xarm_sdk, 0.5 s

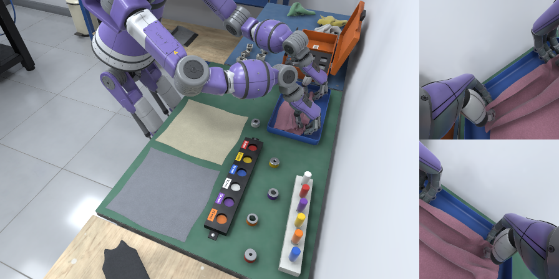R 665 -97 18, 1 0 -100, 100 0 1, 7, tips 16 40 121, 21 60 124, 4 64 124, -12 61 122. L 659 85 19, 1 0 -100, -100 0 -1, 13, tips 15 -35 122, 21 -61 124, 4 -66 124, -13 -63 122. Base. Camera 649 -899 731, -27 63 -73, 92 39 0
right.set_servo_cartesian([664.6, -97.3, 17.8, 179.7, 0.1, 90.2])
right.set_gripper_position(63)
right.move_thumb(16.1, 39.7, 121.3)
right.move_index(20.9, 60.1, 123.9)
right.move_middle(3.9, 63.7, 124.5)
right.move_ring(-12.4, 61.2, 121.9)
left.set_servo_cartesian([659.0, 85.3, 18.8, -179.5, -0.1, -90.0])
left.set_gripper_position(118)
left.move_thumb(15.3, -35.2, 121.9)
left.move_index(20.7, -61.1, 123.6)
left.move_middle(4.3, -66.0, 124.4)
left.move_ring(-12.6, -62.7, 121.7)
base.move(0.0, 0.0, 0.0)

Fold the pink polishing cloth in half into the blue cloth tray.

right.set_servo_cartesian([661.3, -97.5, 18.1, 179.7, 0.1, 90.2])
right.set_gripper_position(6)
right.move_thumb(16.1, 43.0, 121.6)
right.move_index(20.9, 56.6, 124.0)
right.move_middle(3.9, 60.0, 124.4)
right.move_ring(-12.4, 58.7, 121.9)
left.set_servo_cartesian([655.2, 85.6, 16.5, -179.7, 0.4, -90.0])
left.set_gripper_position(46)
left.move_thumb(15.7, -39.5, 121.7)
left.move_index(20.7, -57.1, 123.8)
left.move_middle(4.3, -63.1, 124.2)
left.move_ring(-12.6, -59.4, 121.7)
base.move(-0.2, 0.1, 0.0)
